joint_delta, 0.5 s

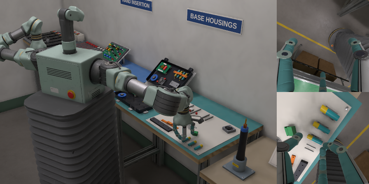R joints 88 116 -110 128 -129 83 16, 178 -527 817, 4 -2 -100, -90 43 -4, 41, tips 0 -68 147, 8 4 147, -7 4 147. L joints 113 96 -79 138 -128 151 -72, 220 420 1041, 0 0 -100, 56 -83 0, 142, tips 0 82 147, 71 -41 147, -71 -41 147. Torso joints 328. Base. Camera -1076 -988 1711, 78 44 -44, 48 -88 -2

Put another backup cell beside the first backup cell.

R504490465491491468520499t500500500i499499500m500500500 B500500500
